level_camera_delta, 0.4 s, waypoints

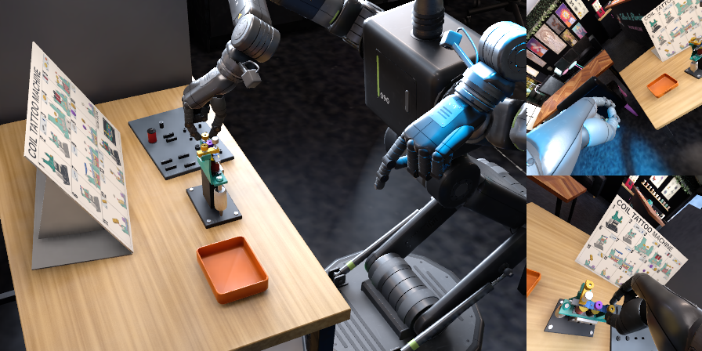R -114 781 1123, 0 100 0, -99 0 -12, 4, tips 15 33 124, 17 61 125, 6 44 68, -10 40 60, -22 39 54. L 236 636 801, 0 100 0, 90 0 43, 0, tips 33 -78 95, 28 -110 121, 6 -40 64, -10 -38 59, -22 -38 54. Base. Camera 1798, 0 62 78, 100 0 0

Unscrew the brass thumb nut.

R500501500500579501496t500503499i499499500m500499506r500500506l501500505 L500500499500500500500t500500501i500500500m500500500r500501500l500500500 B500500500
